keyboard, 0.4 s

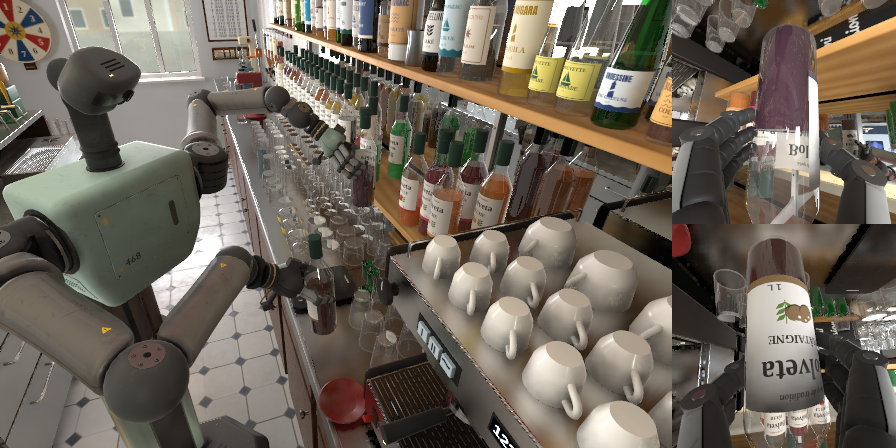R -34 635 736, 74 56 37, -44 0 90, 62, tips 0 -42 145, 23 39 147, 0 37 147, -23 30 146. L 78 432 1052, 78 57 -26, 33 -2 94, 62, tips 0 41 144, 23 -38 146, 0 -38 146, -23 -38 146. Camera 850, 0 52 86, 100 0 0

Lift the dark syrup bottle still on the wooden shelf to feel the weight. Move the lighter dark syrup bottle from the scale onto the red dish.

R> d20 f10 s75 e10 x15 L> a8 f16 s49 i2 e16 l1 x15
